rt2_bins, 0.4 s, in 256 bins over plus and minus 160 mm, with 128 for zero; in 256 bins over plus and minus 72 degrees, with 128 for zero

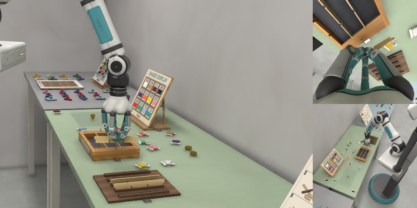R 553 -75 952, 0 1 -100, 33 -94 -1, 12, tips 0 -11 146, 8 -2 149, 8 13 146, -8 13 146, -9 -2 147. Base. Camera 628 -1532 1394, 4 98 -21, 100 -3 6

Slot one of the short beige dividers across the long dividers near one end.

0 103 204 128 129 129 128 255 128 128 128 129 128 128 128 128 128 128 128 128 128 128 128 128 128 128
